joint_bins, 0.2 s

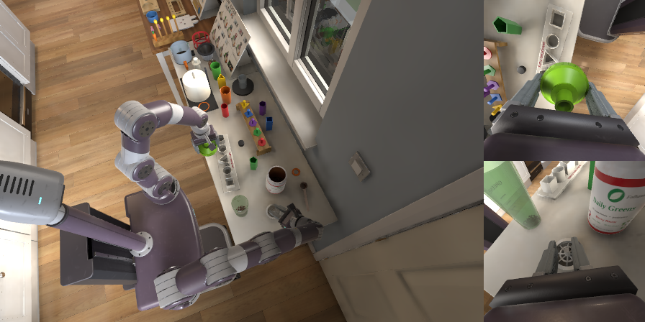R joints -4 74 22 38 -133 -83 -140, 489 8 48, -43 70 -57, 85 52 -1, 28. L joints 33 -3 20 126 1 36 59, 282 331 223, 0 -1 -100, -100 -4 0, 83. Torso joints 723. Base. Camera 307 -255 1228, 9 42 -90, 95 -30 -5

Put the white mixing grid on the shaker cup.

127 137 125 123 129 129 128 77 128 128 128 128 128 128 128 197 128 128 128 128
